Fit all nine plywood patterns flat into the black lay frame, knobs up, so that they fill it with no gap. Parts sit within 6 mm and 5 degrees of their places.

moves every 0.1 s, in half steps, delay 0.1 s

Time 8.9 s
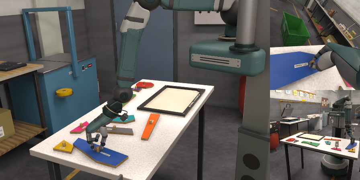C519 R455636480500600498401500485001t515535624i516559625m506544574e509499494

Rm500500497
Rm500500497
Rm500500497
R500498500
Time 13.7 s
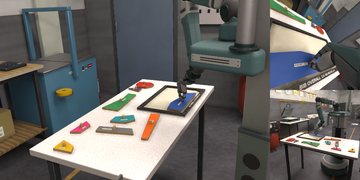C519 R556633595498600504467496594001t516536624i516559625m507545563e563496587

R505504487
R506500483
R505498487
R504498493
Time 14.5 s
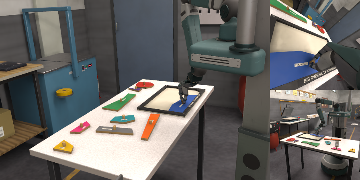C519 R557634592498600504467496594001t516536624i516560625m507545563e563498587

Rt500506498i501492497
Rt500502499i500497499
Rt500499500i500501500
Rt500497500i500503500
Rt500495500i500505500
Rt500489500i500510499m500498503
Rt499491500i499507500m500497505
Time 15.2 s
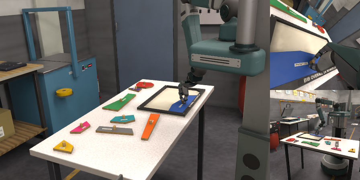C519 R557634592498600504467496594009t516531624i516566625m507544563e563498587

Rm500499509
R500498500i499500500
R500490500i500499500m500501506
R498478502m500500502
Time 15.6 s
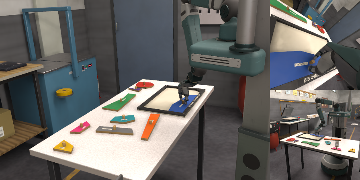C519 R557633592498600504467496594016t515525624i515570625m507543572e563497587

R482464508500496500500m500500502
R462456514500490500500
R434464523500484500500
R407478532498482502500
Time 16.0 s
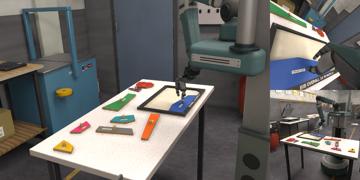C519 R550626595498600504461496592016t515525624i515570625m507543574e559487583

R394490535498480502500
R391496534498482502500
R389500532498482502500
R387500531498484502500
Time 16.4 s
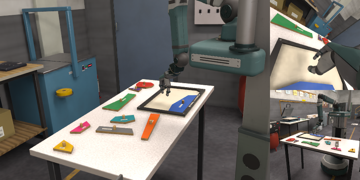C519 R527624602497600501449497586016t515525624i515570625m507543574e549485576

R387500529498486502500
R388498527498486502500
R389500524498488502500
R389500522498488502500
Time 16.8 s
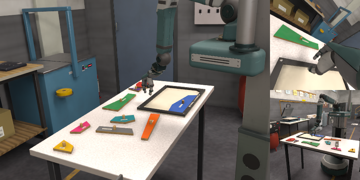C519 R504625608496600499440499580016t515525624i515570625m507543574e540487571

R387502521498488502500
R390502520498490502500
R401504516500490502500
R416504513500492502500
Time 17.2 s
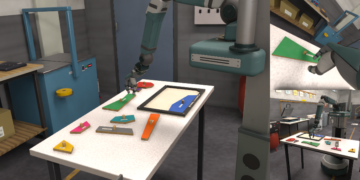C519 R481625612496600497434500575016t515525624i515570625m507543574e533494567

R439506510500494502500
R458506505
R475506501500498500500
R485506501
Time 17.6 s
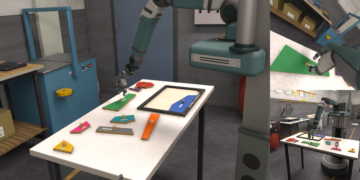C519 R471626613496600496432500573016t515525624i515570625m507543574e530499565

hold
hold
hold
R502510500t500504500i500495500
R502522500
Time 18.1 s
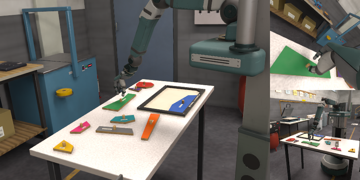C519 R470627613496600496431500573016t515525624i515569625m507543574e529501566

R502532500i500495500
R502536498t500503500i500495500
R500528500t500503500i501495500
R500518500i501495500
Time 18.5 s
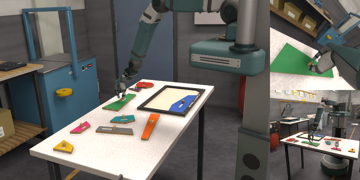C519 R471634613496600496431500573009t515529624i515563626m507543574e529507566

R500508500t500503500i501495500
Rt500503500i500495500
Rt500503500i500495500
Rt500499500i500499499
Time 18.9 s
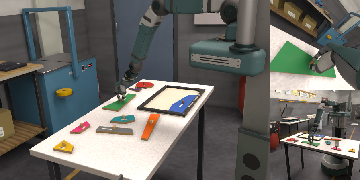C519 R471635613496600496431500573003t515532624i516558626m507543574e529508566

Rt500503499i501496498
Rt500508498i501492497m500500497
Rt501511497i502490497
Rm500500497
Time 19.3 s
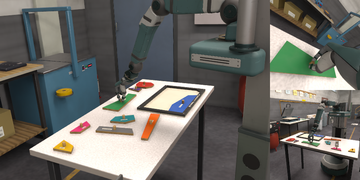C519 R471636613496600496431500573002t515532624i516556625m507543573e529508566

Rm500500497
Rm500500497
Rm500500497
Rm500500497
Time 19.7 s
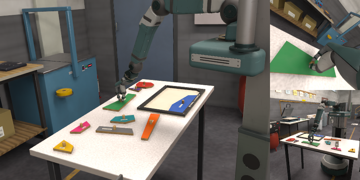C519 R471635613496600496431500573002t515533624i517556625m507543568e529508566

hold
Rm500500497
hold
R500498500
R500490500m500501498
R502476500
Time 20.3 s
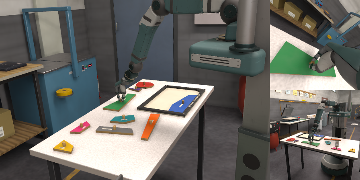C519 R471635613496600496431500573002t515533624i517556625m507544565e529507566

R504454501500502502500
R512434501496508501500
R534424503484524501500
R556424506471540500500
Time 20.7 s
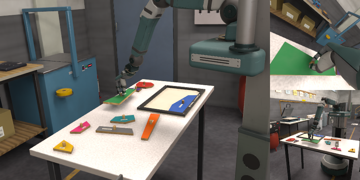C519 R474623613495600492437503578002t515533624i517556625m507544564e531495566

R564436507465550501500
R564452507465554501500
R560466507465554499500
R556474506465556499500
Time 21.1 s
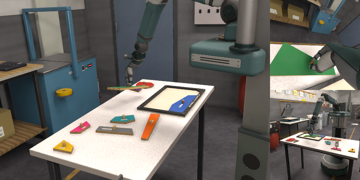C519 R486611614486595471470524592002t515533624i517556625m507544563e539482567

R554476505466558497500
R553476503468558495500
R551476503471556494500
R549478500471558494500
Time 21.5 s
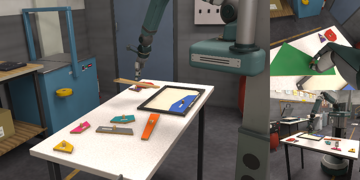C519 R497606614473587458510546588002t515533624i517556625m507544563e544477569

R547480500473558492500t503510497m500501499
R547484500473558490500
R545488499476558489500
R544490497476558487500
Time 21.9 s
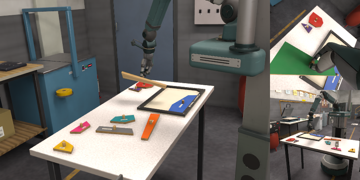C519 R506602614460581457548559566003t516533624i517557625m507545563e548474570

R544492495477558485500
R544496495479558483500
R542500495479560481500
R542504495480558477500
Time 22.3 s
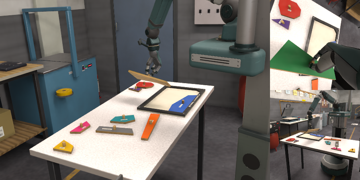C519 R515601613452580464576558529003t517533624i517557625m507545563e551475572

R540506492481558475500
R540510492483558474500t500509498
R541514490485556472500
R542516493486554470500
